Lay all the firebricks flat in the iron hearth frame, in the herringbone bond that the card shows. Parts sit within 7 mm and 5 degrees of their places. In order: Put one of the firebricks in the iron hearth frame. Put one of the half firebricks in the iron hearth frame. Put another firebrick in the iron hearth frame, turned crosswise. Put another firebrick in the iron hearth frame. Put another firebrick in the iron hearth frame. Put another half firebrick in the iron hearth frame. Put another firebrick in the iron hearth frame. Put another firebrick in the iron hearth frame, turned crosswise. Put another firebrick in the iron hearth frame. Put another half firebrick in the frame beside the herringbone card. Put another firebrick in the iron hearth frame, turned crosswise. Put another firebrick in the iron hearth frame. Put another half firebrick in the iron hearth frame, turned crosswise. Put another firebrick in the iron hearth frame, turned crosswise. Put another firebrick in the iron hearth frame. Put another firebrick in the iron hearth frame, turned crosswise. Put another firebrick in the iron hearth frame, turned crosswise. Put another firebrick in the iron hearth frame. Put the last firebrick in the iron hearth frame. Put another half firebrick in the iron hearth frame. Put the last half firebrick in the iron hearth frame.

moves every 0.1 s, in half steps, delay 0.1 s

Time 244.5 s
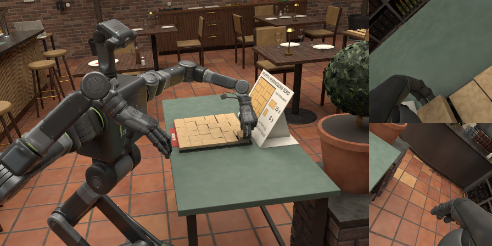C524 R464603453500600500600500492096t515488623i521606624m504606625r487607622l472604602e383597420 L559677620498599516489484598051t515487624i524421625m507421625r490458556l478458551e494608670

L493504502
L494504500
L497506500
L501508499
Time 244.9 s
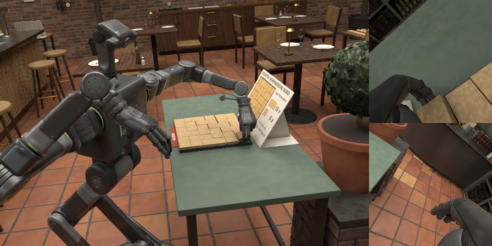C524 R464603453500600500600500492096t515488623i521606624m504606625r487607622l472604602e383597420 L558679620498599516489484598051t515487624i524421625m507421625r490458556l478458551e493608670

L503506497
hold
L499500499
hold
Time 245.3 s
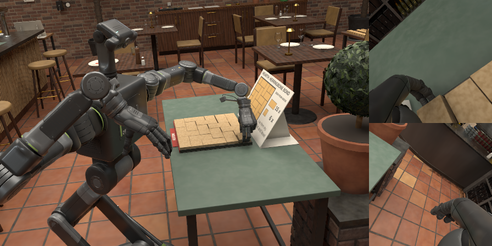C524 R464603453500600500600500492096t515488623i521606624m504606625r487607622l472604602e383597420 L558681620498599516489484598051t515487624i524421625m507421625r490458556l478458551e494609670

hold
hold
L501498499t501484498i499508499m500508499
L501500499t500501500i500501500m500501500
Li500499500m500499500
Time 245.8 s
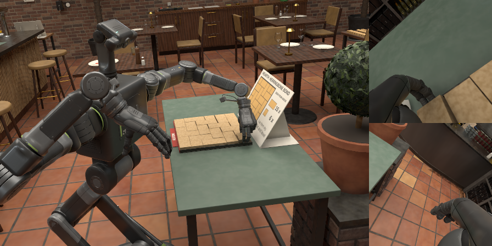C524 R464603453500600500600500492096t515488623i521606624m504606625r487607622l472604602e383597420 L558681620498599516489484598053t515488624i524421625m507421625r490458556l478458551e494609670

Lt500501500i500498500m500498500
Lt500501500i500498500m500498500
Lt500504500i500495500m500495500r500501502l500501501
Lt500504500i500495500r500503503l501503503
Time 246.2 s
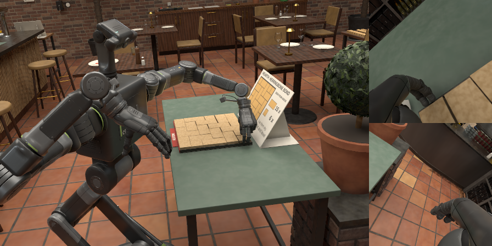C524 R464603453500600500600500492096t515488623i521606624m504606625r487607622l472604602e383597420 L558681620498599516489484598058t515491625i524418625m507418625r490458556l478458551e494609670

Lr500501506l500501504
Lt500501500r500500504l500501503
Lm499499500r500501503l501501505
Lt500499500r500500502
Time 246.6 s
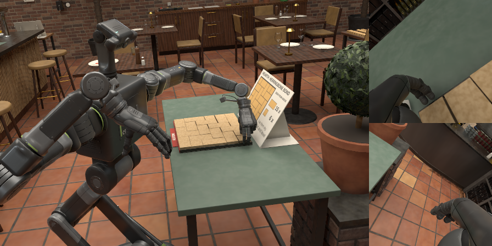C524 R464603453500600500600500492096t515488623i521606624m504606625r487607622l472604602e383597420 L558681620498599516489484598064t515493624i524414625m507415625r490460562l478461556e494609670

L499484499499500499500t500505500i500494500m500494500r500500502l501500504
L496460499t500510500i500489500m500489500r500500502l500500502
L489426495493500499500t500512500i500488500m500488500r500500502
L477398489487500499500r500500502
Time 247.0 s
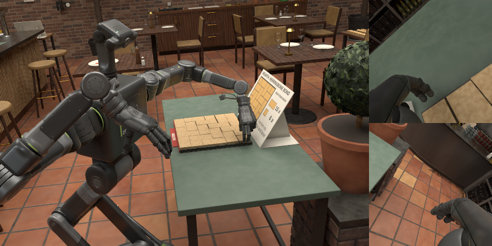C524 R464603453500600500600500492096t515488623i521606624m504606625r487607622l472604602e383597420 L557674620499599514489486598083t515502625i524404625m506404625r490460565l479461559e491607671

L461382483482500499500
L447382478480500498500
L437394471482500499500
L432410467
